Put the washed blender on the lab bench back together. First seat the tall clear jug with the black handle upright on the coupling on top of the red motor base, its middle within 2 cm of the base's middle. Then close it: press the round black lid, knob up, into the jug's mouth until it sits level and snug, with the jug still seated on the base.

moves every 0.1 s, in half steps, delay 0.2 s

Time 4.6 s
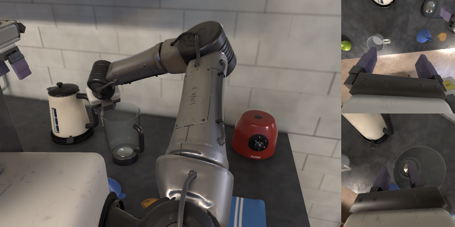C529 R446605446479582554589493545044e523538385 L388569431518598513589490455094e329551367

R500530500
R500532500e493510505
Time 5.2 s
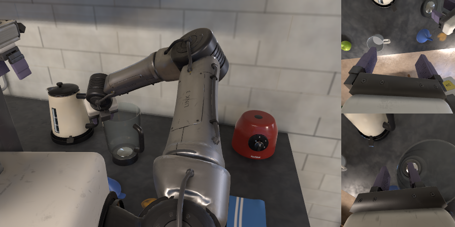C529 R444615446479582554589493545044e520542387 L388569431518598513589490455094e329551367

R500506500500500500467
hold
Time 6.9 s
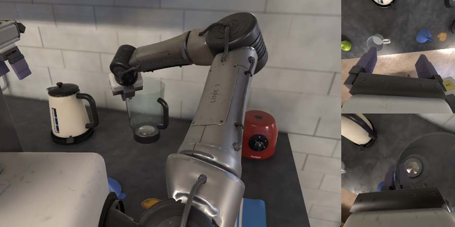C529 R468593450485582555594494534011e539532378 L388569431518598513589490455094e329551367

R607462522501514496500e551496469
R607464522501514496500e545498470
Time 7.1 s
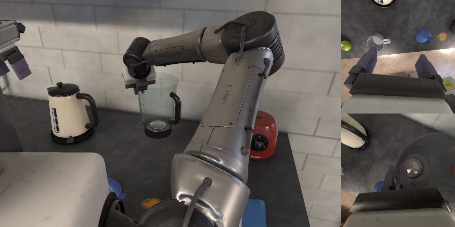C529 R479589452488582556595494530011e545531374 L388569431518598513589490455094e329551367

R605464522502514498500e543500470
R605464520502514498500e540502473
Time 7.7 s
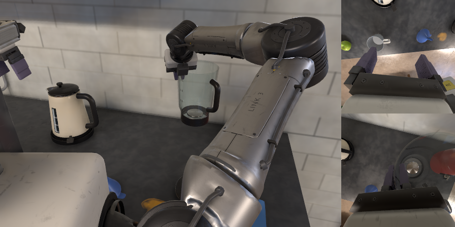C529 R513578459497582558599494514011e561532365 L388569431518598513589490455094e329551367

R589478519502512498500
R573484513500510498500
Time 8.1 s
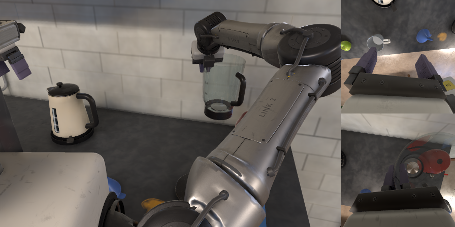C529 R535573463502581558600494505011e566535361 L388569431518598513589490455094e329551367

R509494503
hold
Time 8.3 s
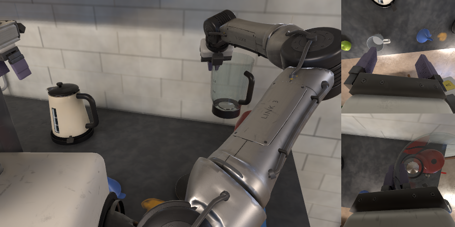C529 R541573464503582558600494502011e567536361 L388569431518598513589490455094e329551367

hold
R502494500499500494500
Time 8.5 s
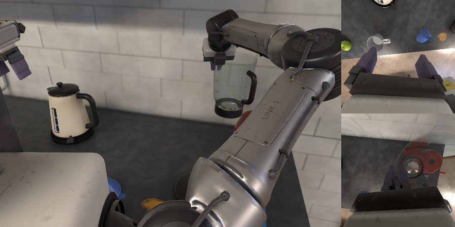C529 R542572464504582558600494501011e567536361 L388569431518598513589490455094e329551367

hold
hold
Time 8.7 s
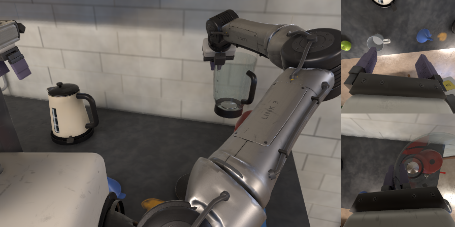C529 R542572464504582558600494501011e567536361 L388569431518598513589490455094e329551367

R500496500
hold
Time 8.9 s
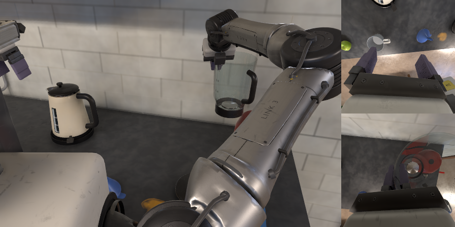C529 R542572464505582557600493501011e567535361 L388569431518598513589490455094e329551367

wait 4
R502494502
hold
hold
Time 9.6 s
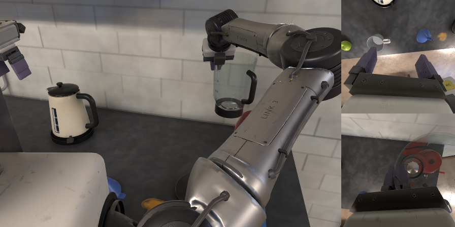C529 R542572464505582557600493501011e567536361 L388569431518598513589490455094e329551367

hold
R517496503501502496500
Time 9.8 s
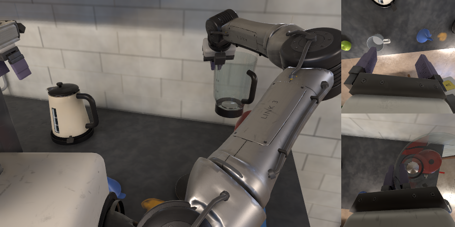C529 R542572464505582557600493501011e567536361 L388569431518598513589490455094e329551367

R536496510
R555498515499504496500
R564498519499508496500
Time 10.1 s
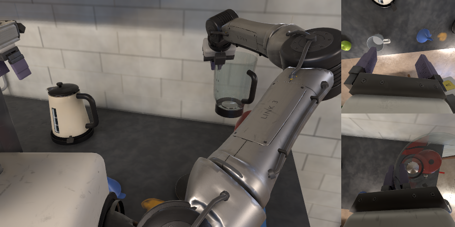C529 R543572465505581558600493501011e567536361 L388569431518598513589490455094e329551367

R577500521499510496500
R583500524499508496500
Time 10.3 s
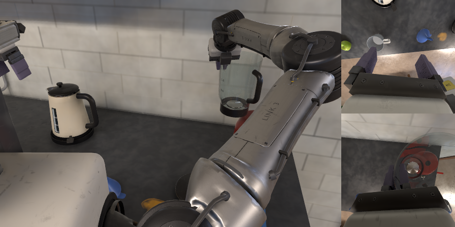C529 R549572466506581558600493500011e568537361 L388569431518598513589490455094e329551367

R581500522499508496500
R571500520500508498500
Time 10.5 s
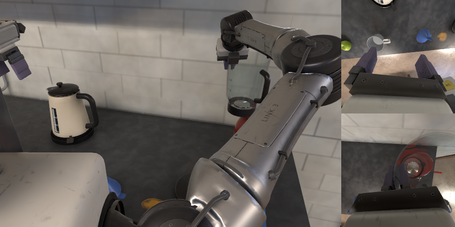C529 R556573468508581558600493496011e568539362 L388569431517598513589490455094e329551367

R549510514500506498500
R528520509499504496500e495510509
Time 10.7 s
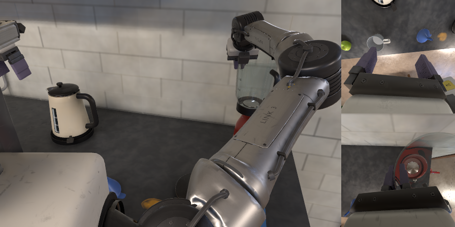C529 R565574471509581557600493494011e568542363 L388569431518598513589490455094e329551367

R513520504e497504505
R504516501e498502502
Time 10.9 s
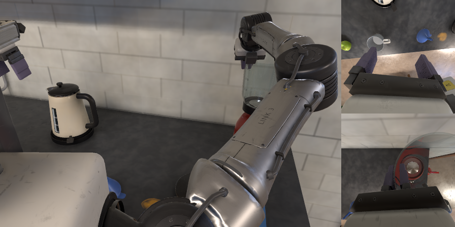C529 R571575473510581557599494492011e567544365 L388569431518598513589490455094e329551367

R500514500e502502498
R500512500e502502500
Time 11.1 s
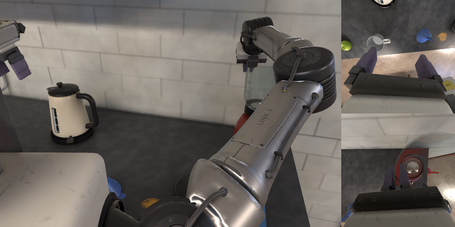C529 R573578473511581557599493491011e567545365 L388569431517598513589490455094e329551367

R502506500
R502502500
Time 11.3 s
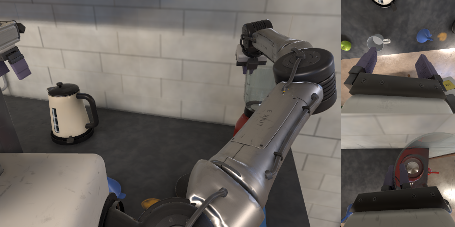C529 R573580473511581557599493491011e568545365 L388569431518598513589490455094e329551367

hold
hold
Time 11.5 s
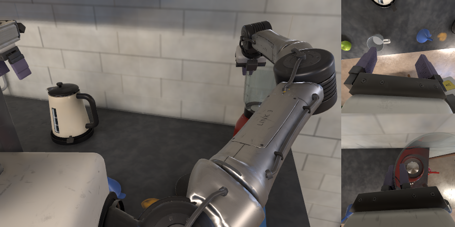C529 R573580473511581557599493491011e568546365 L388569431518598513589490455094e329551367

R500496498
hold
hold
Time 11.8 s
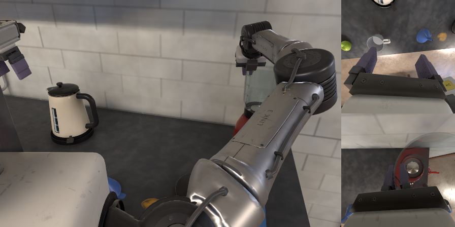C529 R573580473511581557599493491011e568546365 L388569431518598513589490455094e329551367

hold
hold
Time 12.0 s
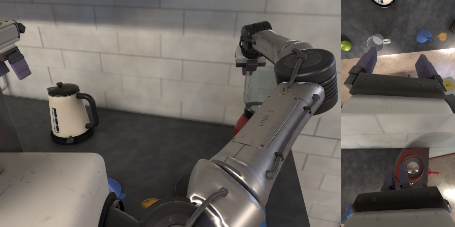C529 R572580473511581557599493491011e568545365 L388569431518598513589490455094e329551367

R500496500499500496500
hold
hold
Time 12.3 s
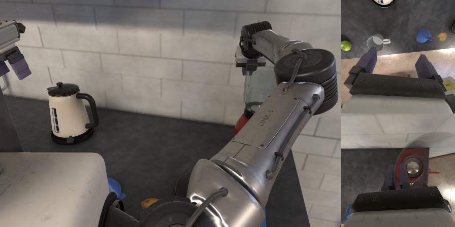C529 R572580473511581557599493491011e568546365 L388569431518598513589490455094e329551367

hold
R502498500500500500523
hold
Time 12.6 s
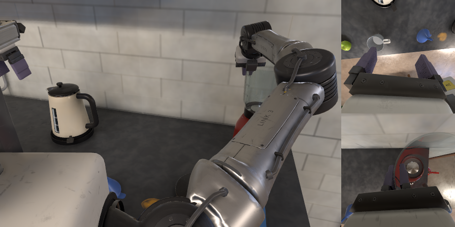C529 R572580473511581557599493491011e568545365 L388569431518598513589490455094e329551367

hold
hold
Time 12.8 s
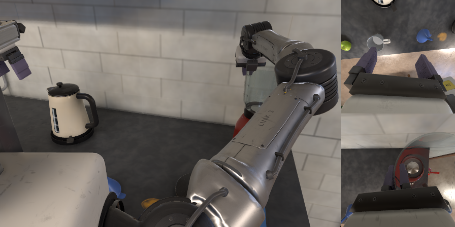C529 R573580473511581557599494491011e568546365 L388569431518598513589490455094e329551367

R500500500
R500502500
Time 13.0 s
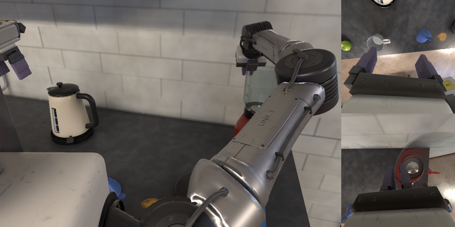C529 R573580473511581557599493491019e568546365 L388569431518598513589490455094e329551367

hold
hold
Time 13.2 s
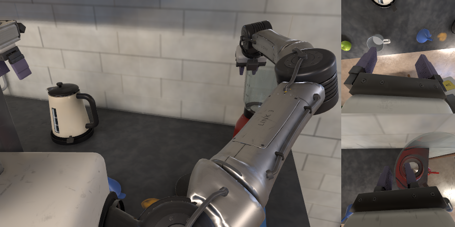C529 R573580473511581557599493491034e568545365 L388569431518598513589490455094e329551367

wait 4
R498502500
R498502500498500502500
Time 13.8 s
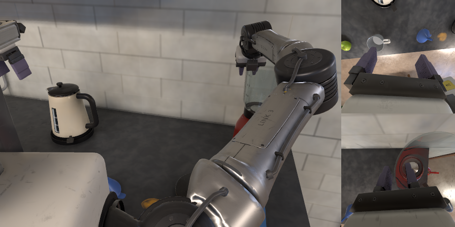C529 R573580473511581557599493491034e568545365 L388569431518598513589490455094e329551367

hold
R500498500500500500500
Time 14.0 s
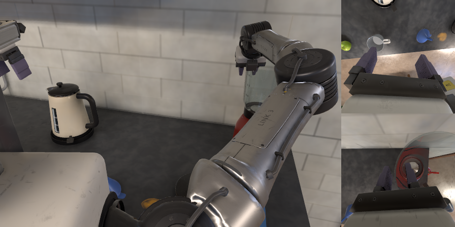C529 R572580473511581557599493491034e568545365 L388569431518598513589490455094e329551367

hold
R502496500
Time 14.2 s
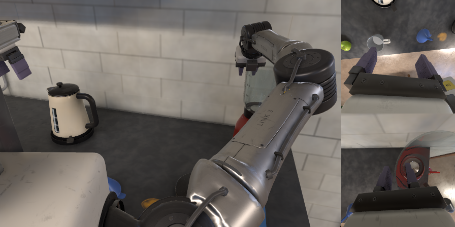C529 R572581473511582557599494491034e568546365 L388569431518598513589490455094e329551367

R502482500
R500460498
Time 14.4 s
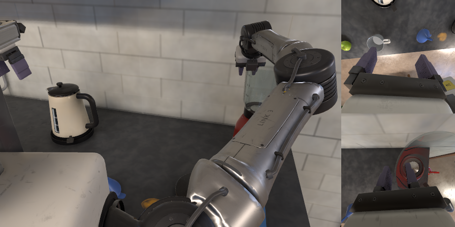C529 R572580473511582557599493491034e568546365 L388569431518598513589490455094e329551367

R493440483
R485436460500498500500
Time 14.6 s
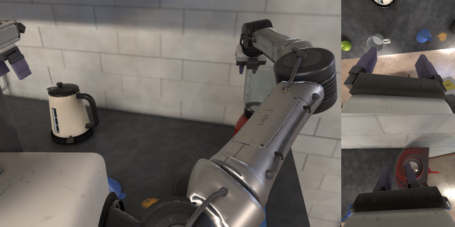C529 R572578473511582557599493491034e568545365 L388569431518598513589490455094e329551367

R473458430500496502500
R463490405500494502540
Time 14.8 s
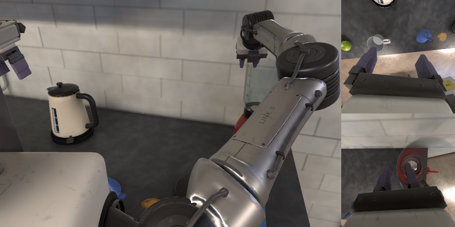C529 R571571471511581557599493491034e568543364 L388569431518598513589490455094e329551367

R457512394498494502540e570512414
R455520396498494502540
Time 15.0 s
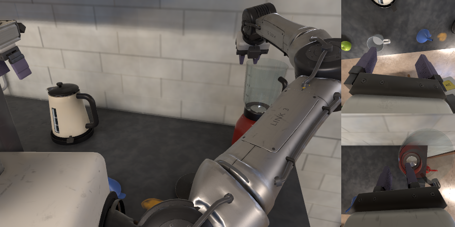C529 R568567462509581557600494492034e572539357 L388569431518598513589490455094e329551367

R455532404500492502540
R452550411500492502540
